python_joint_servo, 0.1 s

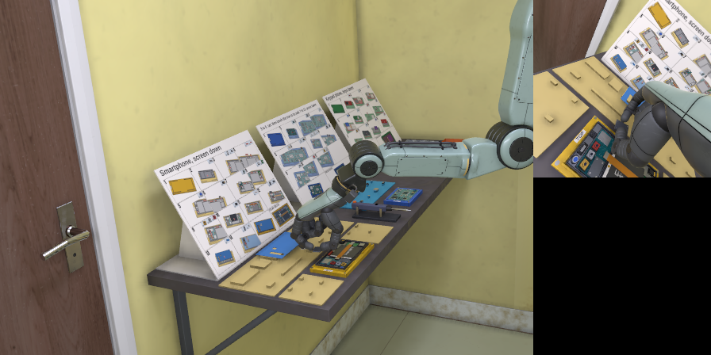R joints -35 3 94 -17 -63 29, 527 270 32, 1 0 -100, 99 16 1, 5, tips 22 38 129, 24 72 131, 8 53 77, -13 51 69. Torso joints 770. Base. Camera -142 1501 649, 52 -80 -29, -85 -52 -9
arm.servo_j([-0.615, 0.048, 1.636, -0.304, -1.099, 0.511])
arm.gripper.move(0.005)
arm.move_thumb(0.022, 0.038, 0.129)
arm.move_index(0.024, 0.072, 0.131)
arm.move_middle(0.008, 0.053, 0.077)
arm.move_ring(-0.013, 0.051, 0.069)
torso.move(0.770)
base.move(0.000, 0.000, 0.000)

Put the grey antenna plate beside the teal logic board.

arm.servo_j([-0.701, 0.041, 1.635, -0.432, -1.176, 0.754])
arm.gripper.move(0.000)
arm.move_thumb(0.022, 0.042, 0.127)
arm.move_index(0.025, 0.068, 0.129)
arm.move_middle(0.008, 0.053, 0.078)
arm.move_ring(-0.013, 0.050, 0.069)
